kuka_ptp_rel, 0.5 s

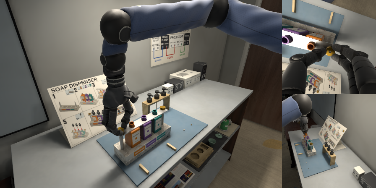R joints 112 -15 -96 83 -81 23 78, 604 374 986, 0 0 -100, -36 93 0, 13, tips 0 -18 176, 15 18 178, -15 17 178. Torso joints 583. Base. Camera 165 552 1341, 77 -48 -42, -54 -84 -3

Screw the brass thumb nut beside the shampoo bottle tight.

PTP_REL {A1 -0.31, A2 0.08, A3 0.45, A4 0.35, A5 -0.46, A6 -0.63, A7 45.82}
GRIP(0.5)
